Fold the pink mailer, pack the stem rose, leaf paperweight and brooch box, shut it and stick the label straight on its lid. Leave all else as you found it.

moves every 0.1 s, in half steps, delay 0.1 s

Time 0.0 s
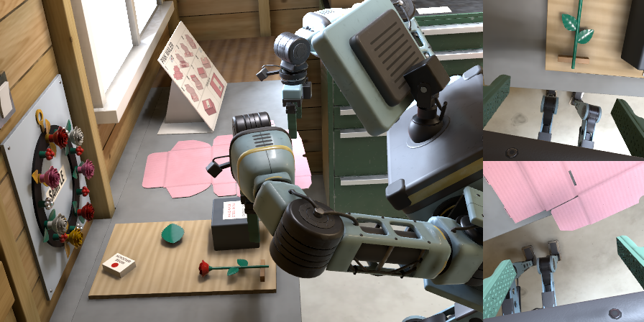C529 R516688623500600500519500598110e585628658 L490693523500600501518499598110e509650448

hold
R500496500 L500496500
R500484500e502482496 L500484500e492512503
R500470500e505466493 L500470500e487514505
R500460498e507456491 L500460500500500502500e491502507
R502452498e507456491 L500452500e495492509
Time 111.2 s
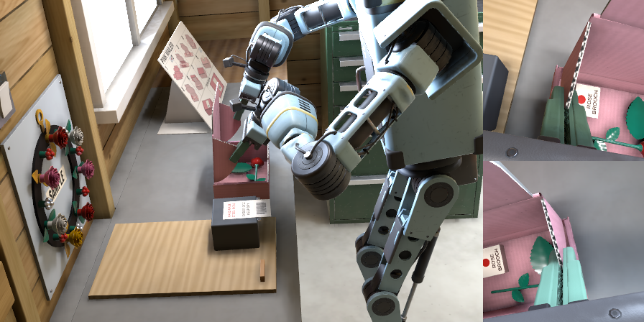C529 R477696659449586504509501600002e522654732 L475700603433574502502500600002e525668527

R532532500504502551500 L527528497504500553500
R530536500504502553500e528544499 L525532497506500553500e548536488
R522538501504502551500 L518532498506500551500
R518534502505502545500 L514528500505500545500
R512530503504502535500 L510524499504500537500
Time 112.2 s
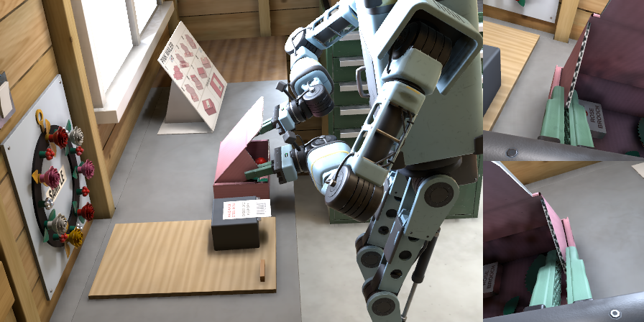C529 R486708658410543506508503600016e532669731 L481710603403525503503498600002e540680526

hold
hold
hold
R528496503502498496524e501496506
R553492512505494489500e508492517
R548492540515488474500e510468550
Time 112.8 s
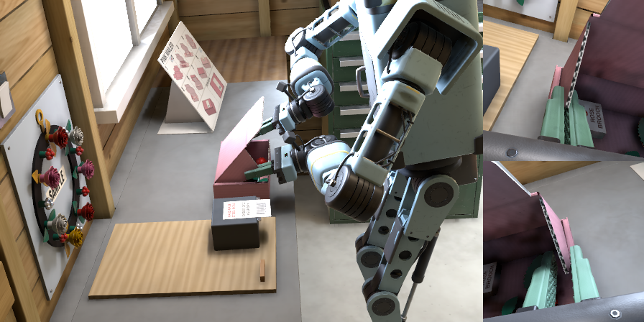C529 R490707659411545505507502600025e533669733 L481710603403526504503499600002e540680525

R527492564525480459500e507434575
R504486571530470449500
R490480571533466445500
R475470559534462450500
R467458526530454451500
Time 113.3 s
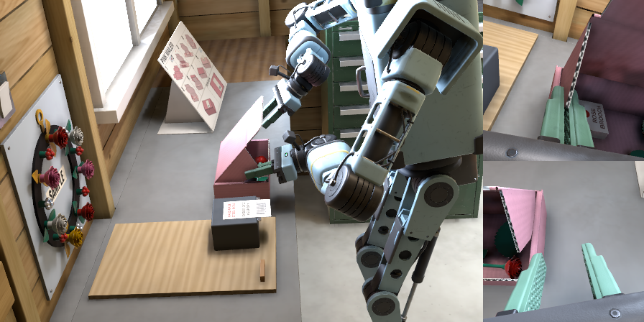C529 R493704675435576501478480595040e534646751 L481710603403525504503499600002e540680525

R460452513528452453500
R461448505526450453536
R469442490521446456500e457426475
R479434471517442460500
R487430454515438461500
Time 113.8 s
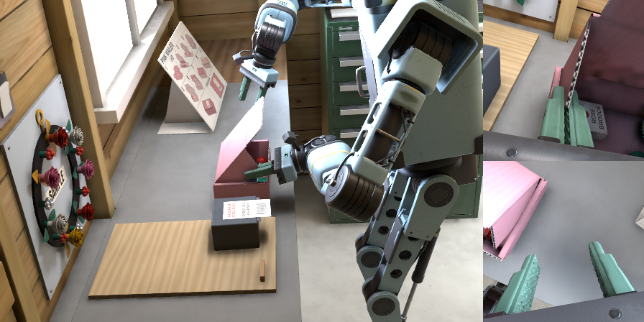C529 R484690676471596499429479567069e524626747 L481710603403525504503498600002e540680525

R491428441510438465500
R493446427508444471500
R490468414505454474500
R484494397502464480500
R481512389500472486500e455506390
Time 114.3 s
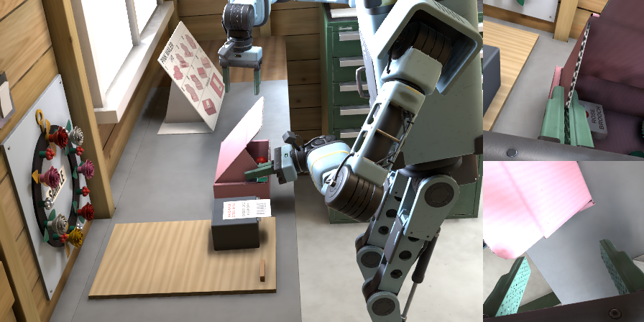C529 R481676657500600500402500522076e510620725 L481710603403525504503499600002e540680525

R482520395499478490500e466510395
R486516414499482494500e478510413
R492512451498490496500
hold
hold
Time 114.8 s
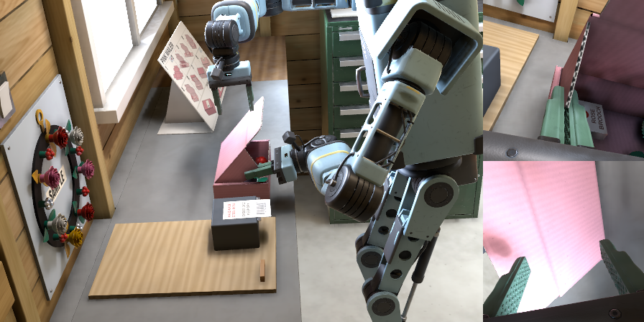C529 R477680635508600500400508506076e504622706 L481710603403525504503498600002e540680525

hold
R520506498500500504500
R541514497501500508500
R545530497501500510500
R534542498501500510500
